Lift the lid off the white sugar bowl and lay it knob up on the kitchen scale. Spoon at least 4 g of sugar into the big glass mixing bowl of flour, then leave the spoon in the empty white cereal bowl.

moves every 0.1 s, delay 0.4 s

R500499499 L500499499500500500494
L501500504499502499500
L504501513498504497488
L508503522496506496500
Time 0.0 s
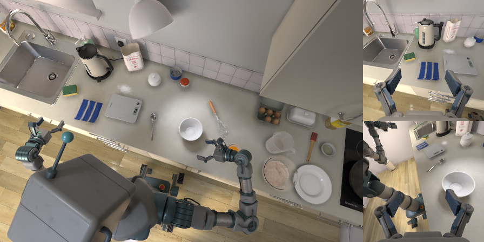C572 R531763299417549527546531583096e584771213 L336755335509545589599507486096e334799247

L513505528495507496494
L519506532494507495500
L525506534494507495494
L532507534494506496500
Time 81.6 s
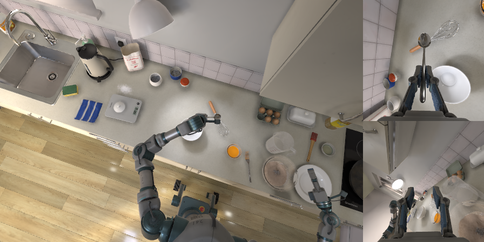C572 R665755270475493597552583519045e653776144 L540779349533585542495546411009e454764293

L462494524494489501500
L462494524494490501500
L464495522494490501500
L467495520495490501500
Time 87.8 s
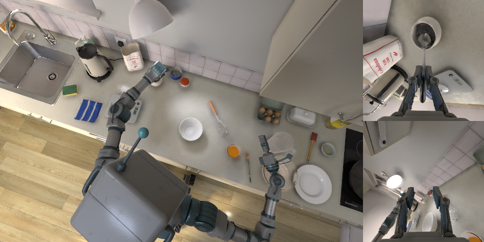C572 R609756313476493597552583519045e596776186 L455791419461589526529538412009e423748342

L488507503499505484500
L488507503499505483500
L489507503498505482500
L492505504497505482500
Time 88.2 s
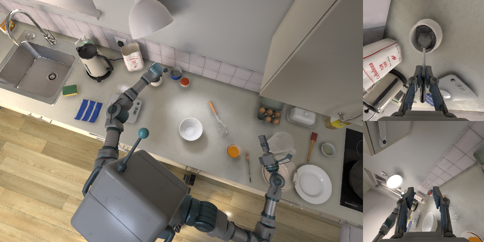C572 R609755313475493597552583519045e596776186 L453796421470591527529536411009e420749342

L493505504496504482500
L492503504496503482500
L492503503497503482500
L491502502497502482500
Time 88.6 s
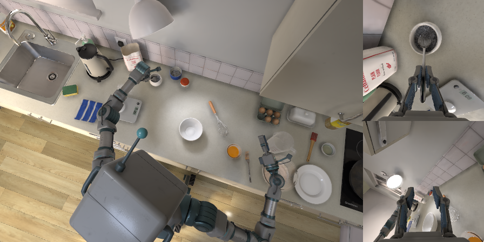C572 R609755313475493597552583519045e596776186 L448799422496597526530526408009e407753341

L490502501497501482500
L490502499498501483500
L489502497500501484500
L488502497502501485500
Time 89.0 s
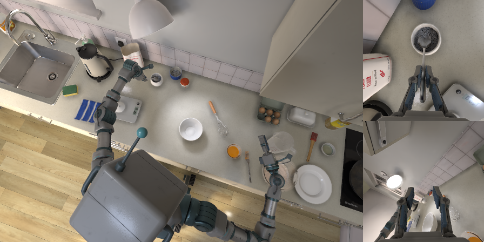C572 R609755313475493597552583519045e596776186 L446801424523595519531512406009e402755340

L488501496503500486500
L490501496504500486500
L491502496505501485500
L493503497505500484500
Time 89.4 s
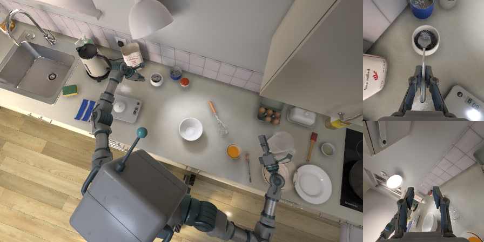C572 R609755313475493597552583519045e596776186 L441803424546587517531502405009e397759338

L494502498506500483500
L495502498506500483500
L496501498506500484500
L498500498505500486500
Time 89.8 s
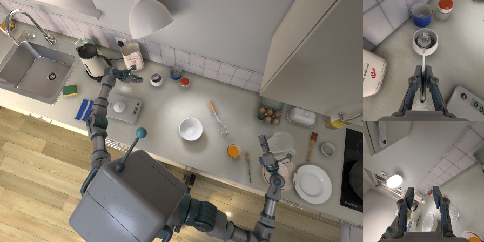C572 R609755313475493597552583519045e596776186 L437804423564574521531500405009e389765333

L499500498503500489500
L499500498502500494500
hold
hold
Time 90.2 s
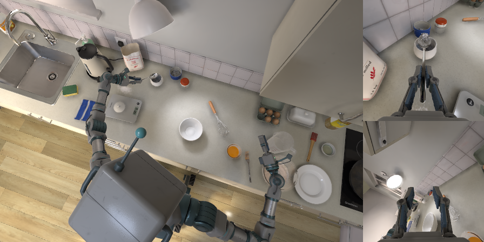C572 R609755313475493597552583519045e596776186 L436806423580554527531501405009e386772329

hold
hold
hold
hold
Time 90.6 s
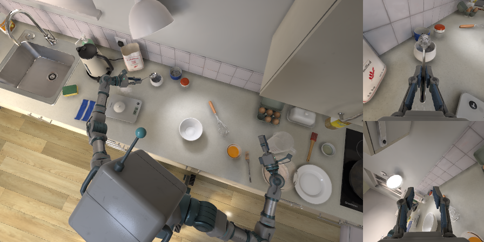C572 R609755313475493597552583519045e596776186 L436806423584547528531500405009e386774327

hold
L507498494500502500500
L514497489500503500500
L519497485500504500500
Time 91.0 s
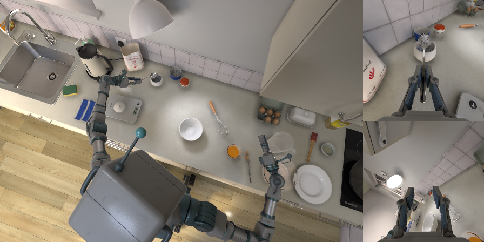C572 R609755313475493597552583519045e596776186 L436806423584547528531500405009e386774327

L523496483500504500500
L528496480500505500500
L532496477500507500500e505511495
L534496476500507500500
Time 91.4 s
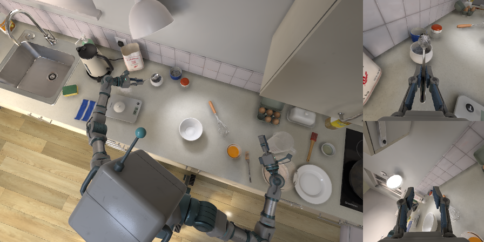C572 R609755313475493597552583519045e596776186 L440806420584547525529500404009e386775326

L536496476500507500500
L536496475500507501500
L535496475500507501500
L535496475500507500500
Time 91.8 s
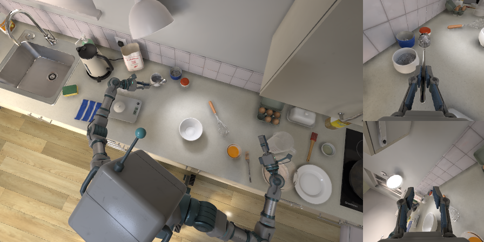C572 R609755313475493597552583519045e596776186 L453805411586548518521501402009e385780324

L536496475500507500500
L535496475500507500500
L535495475500507500500
L536496475500507500500
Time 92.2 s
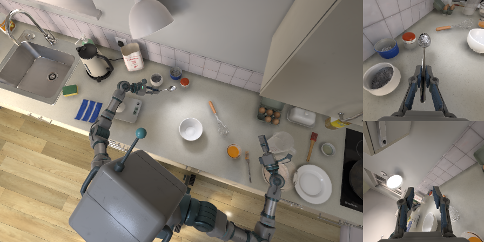C572 R609755313475493597552583519045e597776186 L469803401587549510511501401009e387783322

L536496475500507501500
L536496475500508501500
L535495475500507500500
L536496475500507500500e524504502
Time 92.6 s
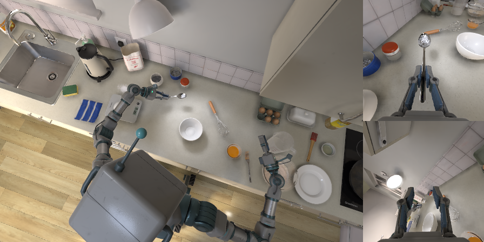C572 R609755313476493597552583519045e597776186 L485802390587550501500501400009e392785323

L536495474500507500500e526504503
L536495474500507500500
L536496474500507500500
L536496475500507500500
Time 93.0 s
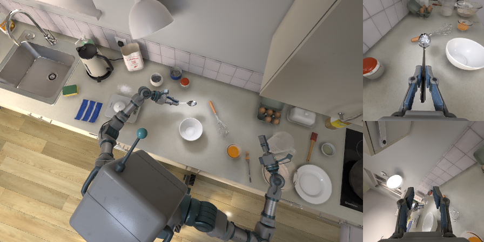C572 R609755313476493597552583519045e597776186 L501801379586551491489501401009e399786325

L536496475500507501500
L536495474500507501500
L537495474500507500500
L536495474500507500500
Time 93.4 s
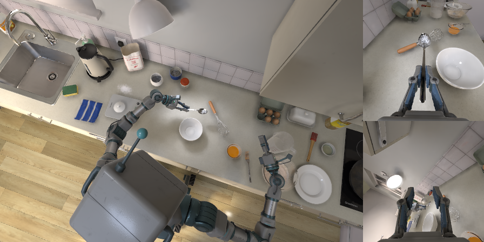C572 R609755313476493597552583519045e597776186 L517800368584551482479501402009e410787326

L537496474500507500500
L537495474500507500500
L537495474500507501500
L537495473500507501500
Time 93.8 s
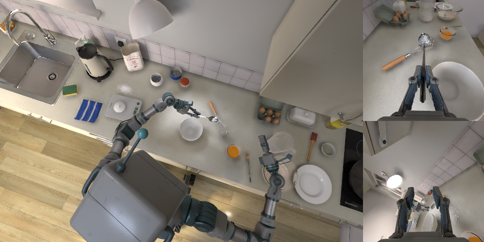C572 R609755313476493597552583519045e597776186 L534798357581552473468501405009e422786327

L535495474500507500500
L532495477500506500500
L526496481501505500500e532491491
L521496484501504500500
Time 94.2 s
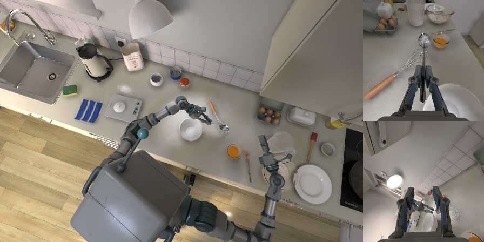C572 R609755313476493597552583519045e597776186 L551797345576554464458500409009e437783327

L516497487500503500500
L509497492
hold
hold
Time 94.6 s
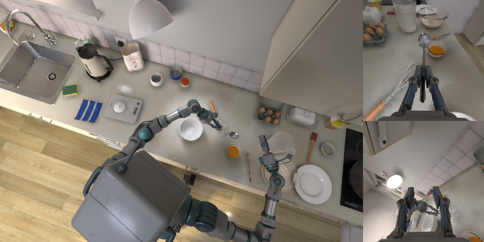C572 R609755313476493597552583519045e597776186 L565796336572554458449500414009e452778324

hold
hold
hold
hold
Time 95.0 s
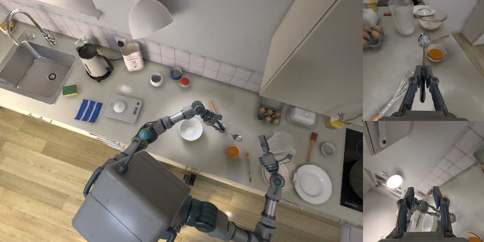C572 R609756313475493597552583519045e597775186 L569796333572554456448500415009e457776323

B499498500
B496490500
B492478500
B488467500
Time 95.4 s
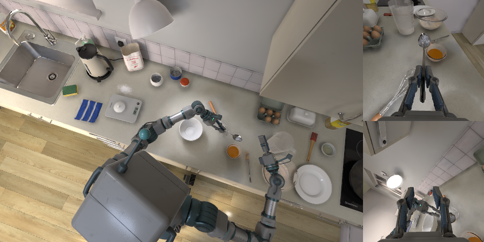C572 R609755313475493597552583519045e597775186 L568796334572554456448500415009e457776323

B485456500
B482448500
B480443500
B479441500
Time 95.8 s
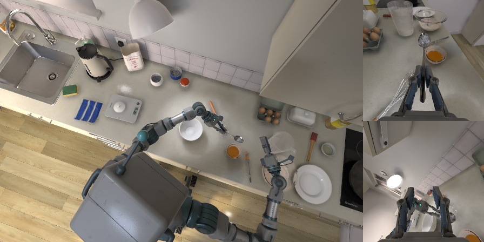C572 R612755310476494597553583519045e600776183 L571795330572554456448500415009e460776320

B478440500
B478442500
B480446500
B483452500
